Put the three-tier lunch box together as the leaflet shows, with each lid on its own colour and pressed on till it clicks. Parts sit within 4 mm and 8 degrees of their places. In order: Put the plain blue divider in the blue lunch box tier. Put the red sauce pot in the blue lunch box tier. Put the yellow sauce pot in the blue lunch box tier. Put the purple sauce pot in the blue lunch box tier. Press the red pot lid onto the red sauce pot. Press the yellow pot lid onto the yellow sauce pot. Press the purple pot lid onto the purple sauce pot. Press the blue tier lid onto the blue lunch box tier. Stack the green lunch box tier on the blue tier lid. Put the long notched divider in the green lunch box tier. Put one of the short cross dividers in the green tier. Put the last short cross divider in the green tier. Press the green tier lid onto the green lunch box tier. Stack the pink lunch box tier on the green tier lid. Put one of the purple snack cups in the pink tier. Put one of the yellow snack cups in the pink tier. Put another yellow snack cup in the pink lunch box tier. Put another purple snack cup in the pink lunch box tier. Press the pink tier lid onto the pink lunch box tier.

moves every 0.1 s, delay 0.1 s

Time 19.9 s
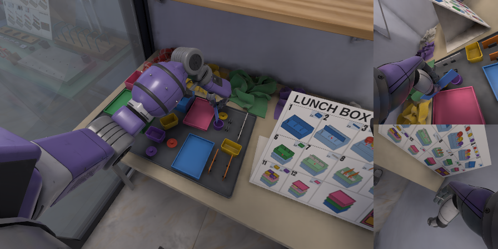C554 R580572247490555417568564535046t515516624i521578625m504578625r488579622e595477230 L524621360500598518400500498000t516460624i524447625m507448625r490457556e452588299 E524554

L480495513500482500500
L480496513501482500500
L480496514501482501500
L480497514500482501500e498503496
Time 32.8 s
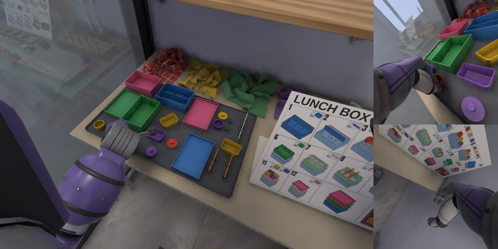C554 R580572247490555417568564535046t515516624i521578625m504578625r488579622e595477230 L448635330496600509554510417000t515462625i517450625m507457573r490460565e429603239 E524554

Lm500500497r500500497
L500494500m500500497r500500497
L500484500t502486495m500500497r500500497
L501476502
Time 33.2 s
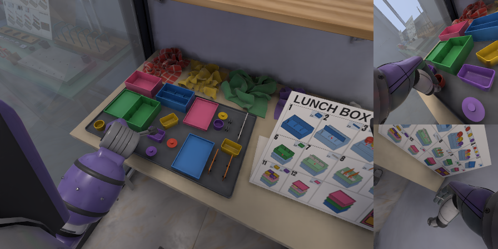C554 R580572247490555417568564535046t515516624i521578625m504578625r488579622e595477230 L448632330496599509554510417000t515462625i517450625m507457569r490460561e429603239 E524554

L503472505m500500497r500499497
L507474511500498500500e507504525
L512481520500496500500m500500497r500499497e515505534
L518489530500494500500e524504541
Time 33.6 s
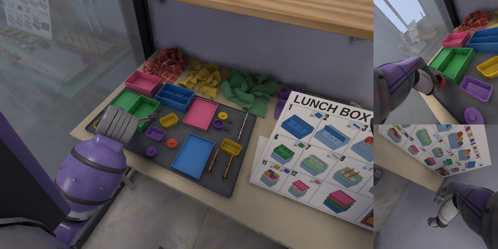C554 R580572247490555417568564535046t515516624i521578625m504578625r488579622e595477230 L451621335495599509557510418000t515462625i517450625m507457566r490459558e433605250 E524554

L523492538500493501500m500499497r500499498
L526493544500492501500
L527494546500492500500
L528495547501492500500
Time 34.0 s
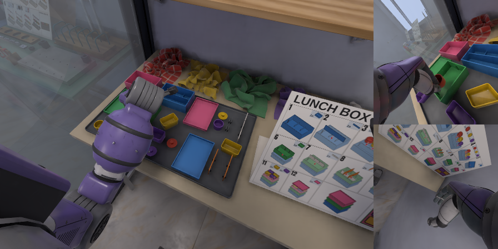C554 R580572247490555417568564535046t515516624i521578625m504578625r488579622e595477230 L462618354494599508566510426000t515462625i517450625m507456563r490458556e448603271 E524554

L528497546501492500500
L528498547501491500500e533478543
L527499546501491501500t503485495m500499500r500499500e530474541
L526501544501492501500e531470538
